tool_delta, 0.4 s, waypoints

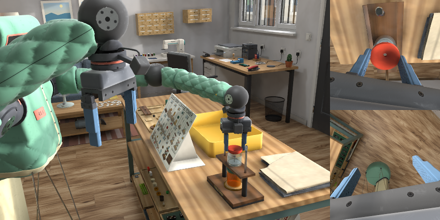R -110 223 564, 0 100 0, -45 0 -89, 110. L 253 542 1105, 0 100 0, 100 0 3, 56. Base. Camera 742, -1 32 95, 100 5 0

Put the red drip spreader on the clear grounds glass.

R500500500 L500501506500500500490 B500500500
